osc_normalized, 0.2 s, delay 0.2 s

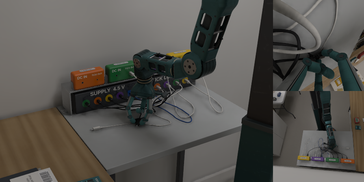R 390 5 832, -18 47 -87, -32 81 50, 28, tips 0 29 106, 17 10 153, -16 10 152. Base. Camera -411 1004 1563, 57 -70 -43, -77 -63 0

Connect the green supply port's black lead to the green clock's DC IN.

[-0.002, -0.016, 0.000, 0.000, 0.000, 0.000, 0.62, 0.000, 0.000, 0.000, 0.000, 0.000, 0.000, 0.000, 0.000, 0.000, 0.000, 0.000, 0.000]
